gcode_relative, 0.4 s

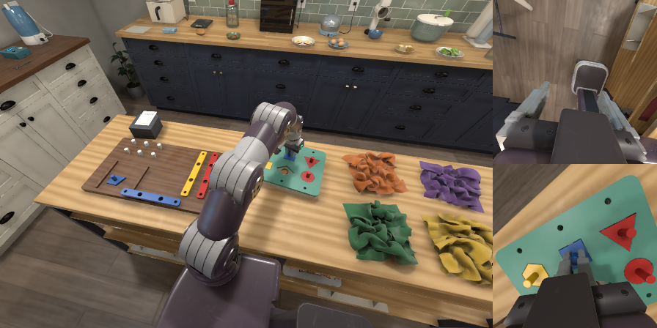R -118 -724 61, -12 -24 -96, -89 45 -1, 15. L 315 231 187, 0 0 -100, 0 -100 0, 94. Base. Head -78 51. Camera -45 -77 752, 13 -61 -78, -98 -21 0

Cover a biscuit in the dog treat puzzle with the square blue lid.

T1 G91 G1 X0.1 Y0.2 Z-3.7 A0.0 B0.0 C0.0 S7.6
